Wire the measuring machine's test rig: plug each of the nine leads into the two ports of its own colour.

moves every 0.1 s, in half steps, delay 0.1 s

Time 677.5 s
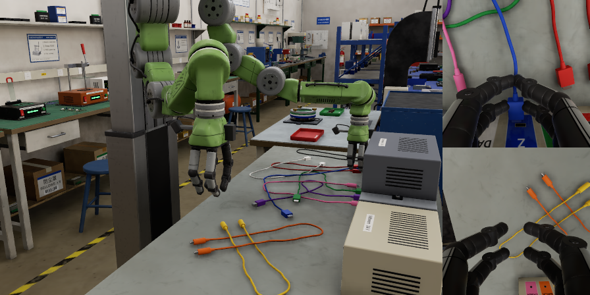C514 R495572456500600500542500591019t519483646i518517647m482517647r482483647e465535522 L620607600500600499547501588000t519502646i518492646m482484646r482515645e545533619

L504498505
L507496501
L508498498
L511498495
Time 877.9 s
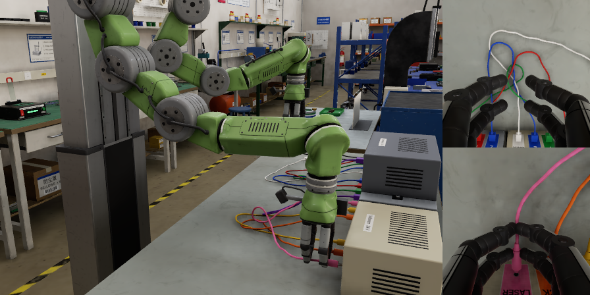C514 R549607443498600500539501592000t519495647i518505646m482511645r482489645e479538473 L565572608499600500542500591021t518518646i518481647m482481647r482519646e493529587

R511498495
R509496496
R507496497
hold
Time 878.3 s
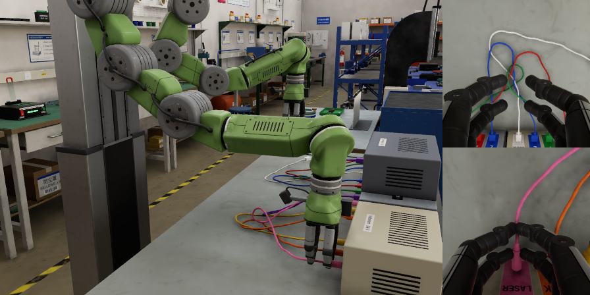C514 R550607443498600500539501592000t519495647i518505646m482511645r482489645e481536473 L564572608500600500542500591021t518518646i518481647m482481647r482519646e493529587

hold
R509496496
R513494494
R518494492
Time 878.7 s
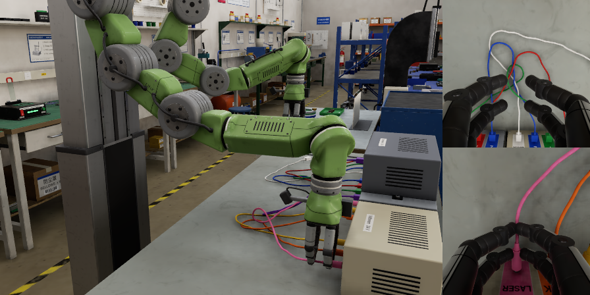C514 R550607443498600500539501592000t519495647i518505646m482511645r482489645e481536472 L564572608500600500542500591021t518518646i518481647m482481647r482519646e493529587

R522494490
hold
R514496493
R514496493500500496500
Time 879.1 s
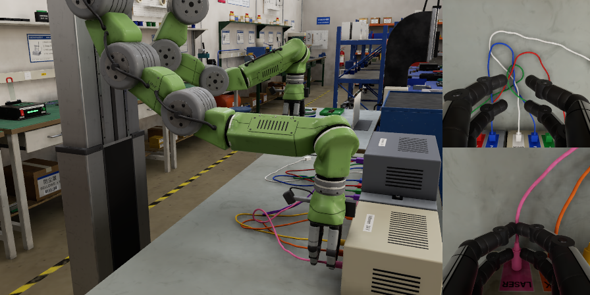C514 R552607442497600500539501592000t519495647i518505646m482511645r482489645e484534471 L564572608500600500542500591021t518518647i518481647m482481647r482519646e493529587

R513496494
R505496497
R498496501
R496496502
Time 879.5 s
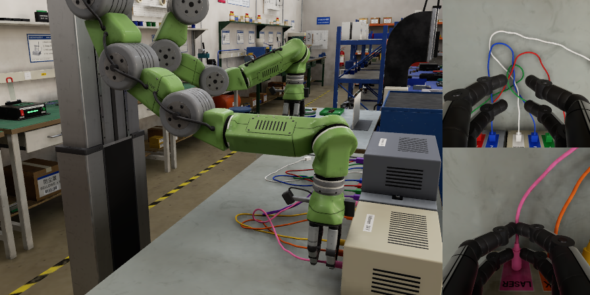C514 R552607442499600500538500592000t519495647i518505646m482511645r482489645e483535472 L564572608500600500542500591021t518518646i518481647m482481647r482519646e493529587

hold
hold
hold
R500498500500500500500t500529480i500463472m500464476r500536476 L516502506499488498500t500504500i500496500m500496500r500504500
